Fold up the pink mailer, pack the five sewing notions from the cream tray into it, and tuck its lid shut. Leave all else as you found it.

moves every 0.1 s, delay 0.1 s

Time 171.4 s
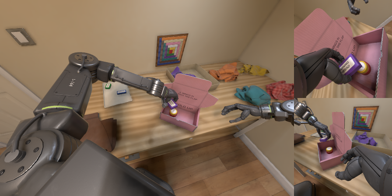C548 R601608315440577479467500594034t513516604i518563605m503563605r489563602l477565592e620564231 L540616344508599512407512464040t512489605i520437606m505436605r491464547l482464543e446549334 E527548

L548513479500510507500e561498500
L543527481503505507500e559511497
Re499498502 L537542484505501508500e556525493
L528550488506500506500e547532491
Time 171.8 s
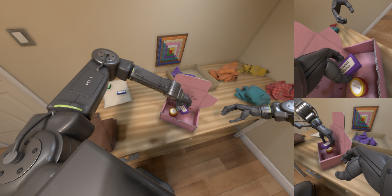C548 R601609315439577479467500594034t513516604i518563605m503563605r489563602l477565592e620564231 L556622337501599512403504476040t512489605i520437606m505436605r491464547l482464543e466551333 E527548

L517549492504499504500e534533491
L507539496503499502500t502485498i500507499
L501530498
L499520499
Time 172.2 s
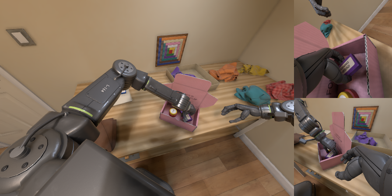C548 R601608315439577479467500594034t513516604i518563605m503563605r489563602l477565592e620564231 L562637335495599516403500475040t512489605i520437606m505436605r491464547l482464543e474560331 E527548

hold
hold
hold
hold
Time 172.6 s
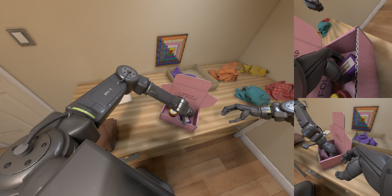C548 R601608315439577479467500594034t513516604i518563605m503563605r489563602l477565592e620564231 L562641335496598517403500475040t513489605i520437606m505437605r491464547l482464543e475562330 E527548

hold
hold
L497499500
hold
L497500500
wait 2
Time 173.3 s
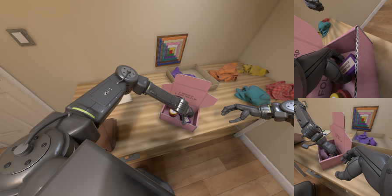C548 R601608315439577479467500594034t513516604i518563605m503563605r489563602l477565592e620564231 L562641335496598517403500475040t513489605i520437606m505437605r491464547l482464543e475562330 E527548

Lt500492499i500504499m500504499
Lt499500500i500501500m500501500
Lt500501500i500499500m500499500
Lt500501500i500498500m500498500
Lt500501500i500497500m500497500
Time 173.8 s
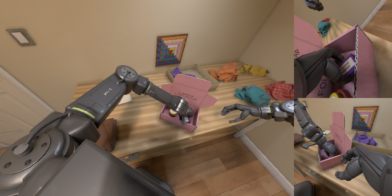C548 R601608315439577479467500594034t513516604i518563605m503563605r489563602l477565592e620564231 L561641335496598517403500475044t513491605i521435606m506435605r491464547l482464543e475562330 E527548

Lt500502500i500497500m500497500
Lt500507500i500490500m500491500r500500502l500502502
Lt500512500i499486500m500487500r500501503l500501502
Lt500515499i499483500m500483500r500502504l501502504
Li499488499m500487500r500501505l500501502
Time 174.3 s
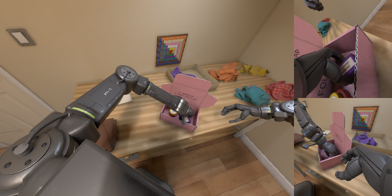C548 R601608315439577479467500594034t513516604i518563605m503563605r489563602l477565592e620564231 L561641335496598517403500475064t512500605i520423606m506424605r491465549l481466545e475562331 E527548

hold
Ll500500501
Lr500500502
Ll501500501
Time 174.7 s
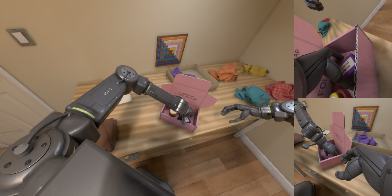C548 R601608315439577479467500594034t513516604i518563605m503563605r489563602l477565592e620564231 L561641335496598517403500475081t512508604i519417606m506414605r492466555l482467547e475562331 E527548

Ll500500501
Lr500500501l500500501
L499495500l500500501
L499489500l500500501
L496476500498501499500l501500501
L492463502495502498500
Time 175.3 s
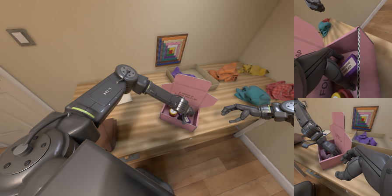C548 R601608315439577479467500594034t513516604i518563605m503563605r489563602l477565592e620564231 L561638335496599517403500475081t512508604i519417606m506414605r492466555l482467549e474560331 E527548

Re499501502 L482452506491505498500l501500501e476461508
L471448510487507498500
L460454514486506497500
L454467516490502496500
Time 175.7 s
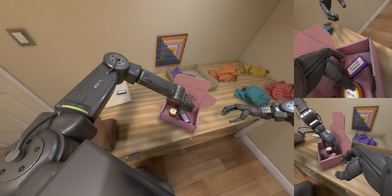C548 R601608315439577479467500594034t513516604i518563605m503563605r489563602l477565592e620564231 L554623338499600505402500481081t512508604i519417606m506413605r492466556l482467550e463547334 E527548

L450481518496495495500
L447490519501488494500
L446494519503482493500e441506495
L447496518504479493500
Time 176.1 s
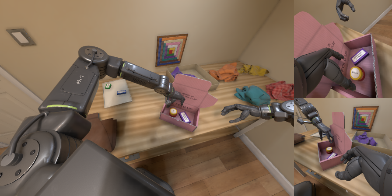C548 R601608315439577479467500594034t513516604i518563605m503563605r489563602l477565592e620564231 L537618344506600503404506471081t512508604i519417606m506413605r492466556l482467550e443546333 E527548

L449497518505478493500
L450498518506478494500
L450498520507477494500
L448498521507477495500
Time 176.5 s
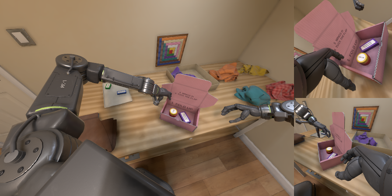C548 R601608315439577479467500594034t513516604i518563605m503563605r489563602l477565592e620564231 L521617351511599512416516449081t512508604i519417606m506413605r492466556l482467550e425552329 E527548

L445499522506478497500
L443499524505480499500e463504479
L442500526504482501500e466499479
L441501528503483503500e471497480
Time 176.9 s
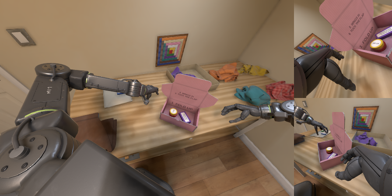C548 R601608315440577479467500594034t513516604i518563605m503563605r489563602l477565592e620564231 L502616360510597520431522431081t512508604i519417606m506413605r492466556l482467550e411554321 E527548

L442501528502484503500
L441502528502484504500
L441503528502485504500
L441504529502485505500
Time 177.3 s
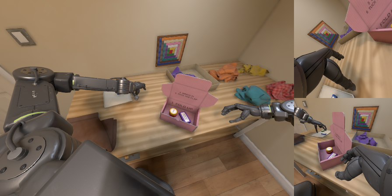C548 R601608315440577479467500594034t513516604i518563605m503563605r489563602l477565592e620564231 L483617369502597524444521420081t512508604i519417606m506413605r492466556l482467550e402554314 E527548

L441505529502486505500
L441505530501486505500
L440506531500486506500
L440507532500486506500
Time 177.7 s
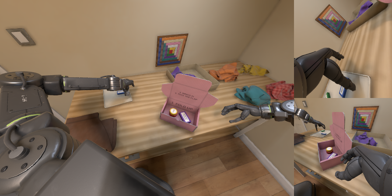C548 R601608315440577479467500594034t513516604i518563605m503563605r489563602l477565592e621564231 L463619380493597524456519412081t512508604i519417606m506413605r492466556l482467550e396554309 E527548

L440508532499487507500
L441508532499488507500e500499501
L441509533498488507500e504498505
L441509533497489507500e508498510
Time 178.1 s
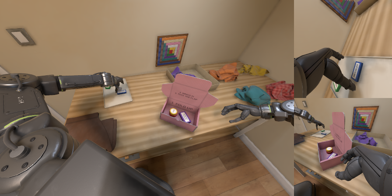C548 R601608315440577479467500594034t513516604i518563605m503563605r489563602l477565592e621564231 L442622391483596521468515406081t512508604i519417606m506413605r492466556l482467550e396554308 E527548

L441510534496489507500
L442511534495490508500
L442512535494490508500
L443513535493491508500
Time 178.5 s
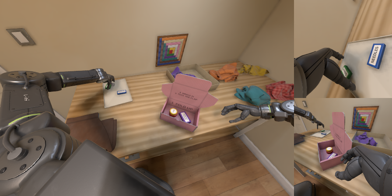C548 R601608315440577479467500594034t513516604i518563605m503563605r489563602l477565592e621564231 L422626402473595512479506402081t512508604i519417606m506413605r492466556l482467550e400554312 E527548

L453510529494493507500
L472505518
L489501508
hold
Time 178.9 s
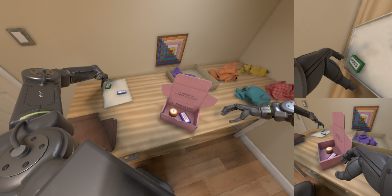C548 R601608315440577479467500594034t513516604i518563605m503563605r489563602l477565592e621564231 L410629410467594505485500401081t512508604i519417606m506413605r492466556l482467550e406556317 E527548

hold
hold
L500499499
hold
L502503501t500492501i501501499m500505500
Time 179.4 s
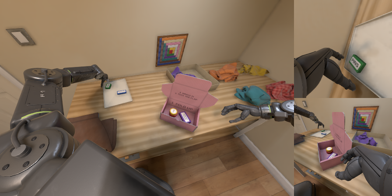C548 R601608315440577479467500594034t513516604i518563605m503563605r489563602l477565592e621564231 L410629410466594505485500401081t512508604i519417606m506413605r492466556l482467550e406556318 E527548

L506510504i501501499
L509519508i500500499
L511525511t500496500i500497498m500505500
L509526509t500496500i500496498m500505500
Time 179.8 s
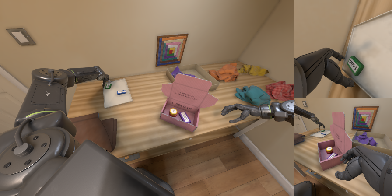C548 R601608315440577479467500594034t513516604i518563605m503563605r489563602l477565592e621564231 L412635413466594505485500401068t513500605i519421607m506419605r492466556l482467550e411559321 E527548

L506522505t500496500m500505500e522513512
L503514501t500496500i500492498m500505500
L501507499t500496500m500505500
Lt500496500m500505500
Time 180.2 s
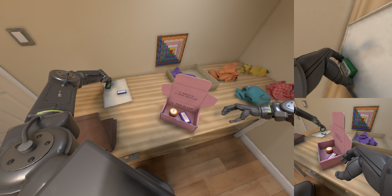C548 R601608315440577479467500594034t513516604i518563605m503563605r489563602l477565592e621564231 L413641414466594505485500401063t513496605i519415606m506426605r492466556l482467550e416562324 E527548

Lt500496500m500505500
Lt500496500m500505500
Lt500501500m500501500
Lt500495500i500503501m500502500r500500499
Lt500489500i500505502m500504499r500500497l500500498
Lt501486499i500507502m500506499
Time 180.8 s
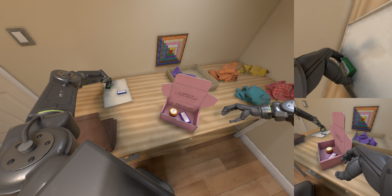C548 R601608315440577479467500594034t513516604i518563605m503563605r489563602l477565592e621564231 L413641414466594505485500401059t513493605i519414605m506429606r492466555l482467550e417563324 E527548

Lm500507499
Lt500489499i500504501m500510499r500500498l501500498
Li500503500m499512498r500500498
Lr500500498l500500498
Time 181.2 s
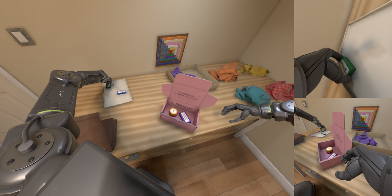C548 R601608315440577479467500594034t513516604i518563605m503563605r489563602l477565592e621564231 L413641414466594505485500401053t513490605i519421607m505428606r492466552l483467547e417563324 E527548

Lt500489499i500501500r500500498l500500498
L501498498
L502498497t499489499m501510498r500500498l500499498
hold
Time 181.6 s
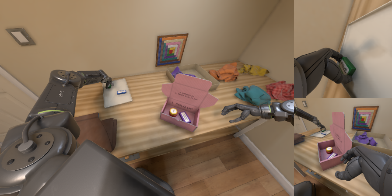C548 R601608315440577479467500594034t513516604i518563605m503563605r489563602l477565592e621564231 L414641414466594505485500401053t513490605i519421607m505428605r492466550l482467545e417562324 E527548

hold
Lr500499499l500499499
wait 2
L501485498
L504472496r500499499
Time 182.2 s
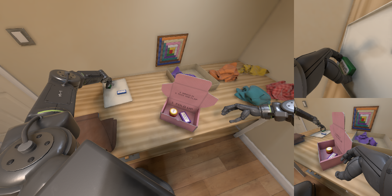C548 R601608315440577479467500594034t513516604i518563605m503563605r489563602l477565592e621564231 L414641414466594505485500401053t513490605i519421607m506428605r492465548l482465543e416562323 E527548

L517462488
L533462478500501500500
L547467470500502500500
L554473465500503500500
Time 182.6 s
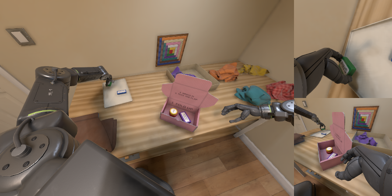C548 R601608315440577479467500594034t513516604i518563605m503563605r489563602l477565592e621564231 L420630410466594506484500401053t513490605i519421607m506428605r492465547l482465543e408555319 E527548

L557479463500504499500
L558483462501506497500e492492495
L558486461501508495500
L557487460502510494500
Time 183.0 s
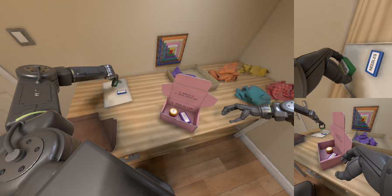C548 R601608315440577479467500594034t513516604i518563605m503563605r489563602l477565592e621564231 L439623398468594509479502402053t513490605i519421607m506428605r492465547l482465543e404552316 E527548

L557489459502512492500
L558489459503514491500
L558490459503516489500
L558491458502517488500e499500500
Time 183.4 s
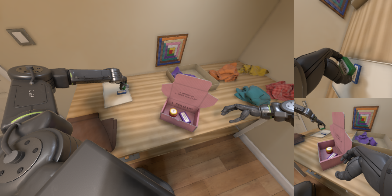C548 R601608315440577479467500594034t513516604i518563605m503563605r489563602l477565592e621564231 L458619386478596516466507406053t513490605i519421607m506428605r492465547l482465543e402552314 E527548

L559493459502518488500e503499503
L559494459501519488500e507499506
L560495460501520489500
L560496461500520490500
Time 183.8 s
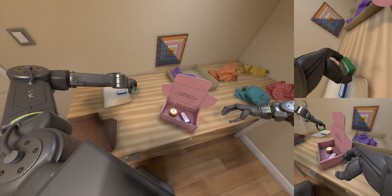C548 R601608315440577479467500594034t513516604i518563605m503563605r489563602l477565592e621564231 L478616373494598521449515415053t513490605i519421607m506428605r492465547l482465543e403552316 E527548

L561497462500519491500
L562498464499519493500
L563498466499520496500e535499524
L564499467499521499500e543497526
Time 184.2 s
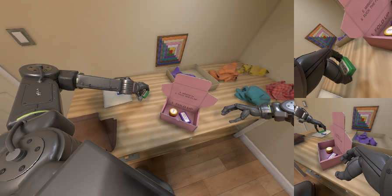C548 R601608315440577479467500594034t513516604i518563605m503563605r489563602l477565592e621564231 L499615361508597521434521428053t513490605i519421607m506428605r492465547l482465543e411553321 E527548

L563499469499522501500e547494526
L562500471499523503500e550494524
Re499500501 L561500472499524504500e555490522
L561500474500524506500e560487519
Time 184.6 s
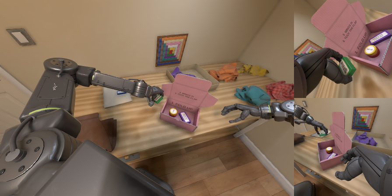C548 R601608315440577479467500594034t513516604i518563605m503563605r489563602l477565592e620564231 L520616351511598518417519447053t513490605i519421607m506428605r492465547l482465543e427551330 E527548

L562501474501523507500e566485516
L562502474502520508500e571485511
L560503475504515509500
L556508476506509509500
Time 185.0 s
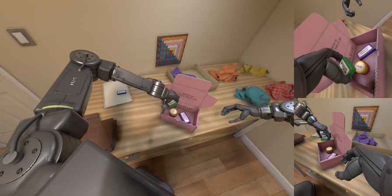C548 R601609315440577479467500594034t513516604i518563605m503563605r489563602l477565592e620564231 L541617342506598516405511470053t513490605i519421607m506428605r492465547l482465543e450546334 E527548

L551521478510504510500
L544535480514501511500
Re499501503 L532542485513499509500e558527489
L519541490510499505500e539527490
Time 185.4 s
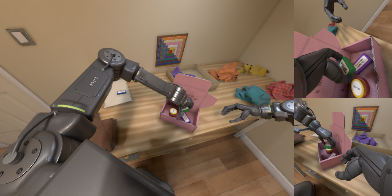C548 R601608315440577479467500594034t513516604i518563605m503563605r489563602l477565592e620564231 L557624336495596527403502476053t513490605i519421607m506428605r492465547l482465543e472550332 E527548

L507534495505499502500e522523493
L500526498
L498515500
hold
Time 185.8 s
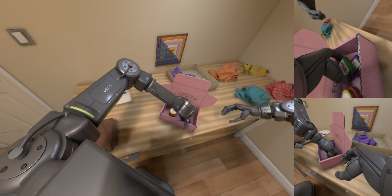C548 R601608315440577479467500594034t513516604i518563605m503563605r489563602l477565592e620564231 L561635334491594533403500475053t513490605i519421607m506428605r492465547l482465543e478557330 E527548

Lt498489499r499499499
L499500499
hold
hold
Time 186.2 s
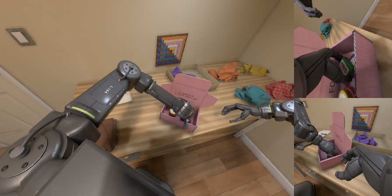C548 R601608315439577479467500594034t513516604i518563605m503563605r489563602l477565592e620564231 L561636335492594533403500475053t512490605i519421607m506428605r491464547l482465543e478557330 E527548

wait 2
L497499501
hold
Lt501490499
hold
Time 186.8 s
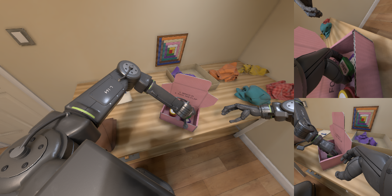C548 R601608315439577479467500594034t513516604i518563605m503563605r489563602l477565592e620564231 L561636335492594533403500475053t512490605i519422607m506428605r491464547l482465543e477557330 E527548

hold
Lt500495500m500505500
Lt499500500m500500501
Lt499501500i500499500m500499500
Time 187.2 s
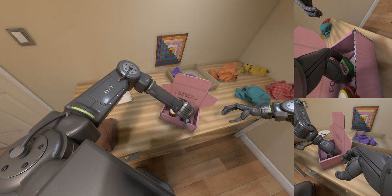C548 R601608315439577479467500594034t513516604i518563605m503563605r489563602l477565592e620564231 L561636335492594533403500475054t513491605i519422607m506427605r491464547l482465543e477557330 E527548

Lt499501500i500498500m500499500
Lt500502500i500497499m500498499
Lt500503500m500497500
Lt500504500m500496500
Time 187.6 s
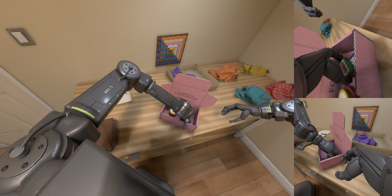C548 R601608315439577479467500594034t513516604i518563605m503563605r489563602l477565592e620564231 L561636335492594533403500475058t512493605i519420607m506425605r491464547l482465543e477557330 E527548

Lt500504500i500497499m500496500r500500501l500500501
Li500496499
hold
Lt500502500i500495499m500499500r500501501
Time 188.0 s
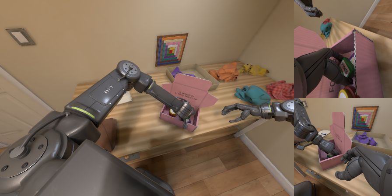C548 R601608315439577479467500594034t513516604i518563605m503563605r489563602l477565592e620564231 L561636335492594533403500475064t512497605i519420607m506421605r491464548l481465544e477557330 E527548

Lt500504500i501495499r500500502l501501503
L499495499r500502505l500501503
L499486499t501503500r500501504l501502504
L497477500498501499500i500501500r500500503
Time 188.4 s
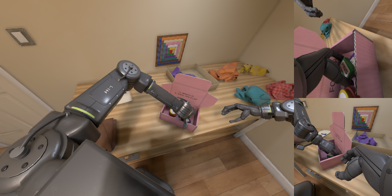C548 R601608315439577479467500594034t513516604i518563605m503563605r489563602l477565592e620564231 L561635335492594533403500475070t512501605i520416606m506420605r491466552l482466547e477556330 E527548

L494470502495502499500i500502500r500500502l501501502
L490469505489503498500i500503500m499500500
L485471507483504496500i500503499r500500502l500500502e475475506
L480476510479505496500e468477506
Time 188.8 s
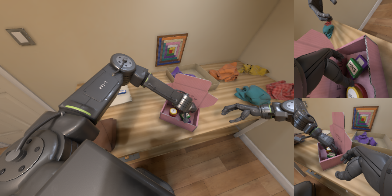C548 R601608315439577479467500594034t513516604i518563605m503563605r489563602l477565592e620564231 L558625336494597524402500478069t513501605i520419606m505420605r491466554l482467549e471549332 E527548

L475479512477505495500r500500501e466479505
L470482514481504495500r500501501e465482503
L465485515489500495500
L458489517496495495500
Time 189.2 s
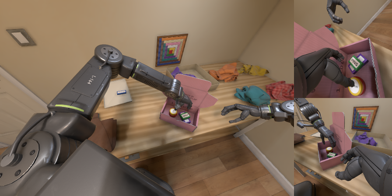C548 R601608315439577479467500594034t513516604i518563605m503563605r489563602l477565592e620564231 L550619340500600502402501483068t513501605i520420605m505420605r491466556l482467550e459542334 E527548

L450492518501488494500
L445494519504483493500
L443496520506479492500
L444497520506478493500
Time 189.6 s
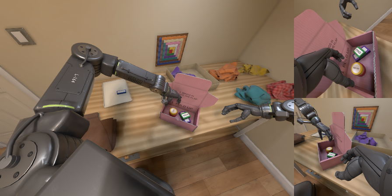C548 R601607315439577479467500594034t513516604i518563605m503563605r489563602l477565592e620564231 L533616346507600506406509467069t513501605i520420605m505420605r491466556l482467550e439544333 E527548

L445497520507477493500
L446498521507477494500
L446498521506476495500e455513480
L446499522505476497500
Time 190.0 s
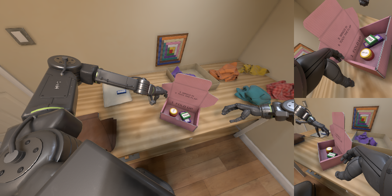C548 R601607315439577479467500594034t513516604i518563605m503563605r489563602l477565592e620564231 L515616354512598516419519444069t513501605i520420605m505420605r491466556l482467550e420552326 E527548

L446499524503476499500
L446501524501476500500
L447501525500476500500
L448503525500476501500
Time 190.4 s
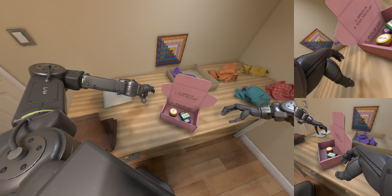C548 R601608315440577479467500594034t513516604i518563605m503563605r489563602l477565592e620564231 L497617362508597521438521424069t513501605i520420605m505420605r491466556l482467550e409554320 E527548

L448505525499476501500
L449506525498476501500
L450507525497476500500
L450508525497476500500e492499493
